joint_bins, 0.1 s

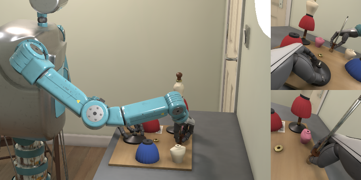R joints 57 16 -24 59 59 -74 -24, 624 -149 834, -18 21 -96, 77 64 0, 8, tips 15 36 124, 24 58 125, 6 58 125. L joints 12 12 -52 109 -31 -45 115, 446 -57 811, 37 -79 -49, -91 -42 -1, 36, tips 16 -12 124, 15 -81 125, 6 -43 74. Torso joints 266. Base. Camera 453 -1709 1504, 0 96 -29, 100 0 1

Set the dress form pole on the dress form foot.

129 129 128 132 128 125 131 0 128 128 128 128 128 128 128 128 128 128 128 128 128 128 128 128 90 128 128 128 128 128 128 128 128 128 128 128 128 128
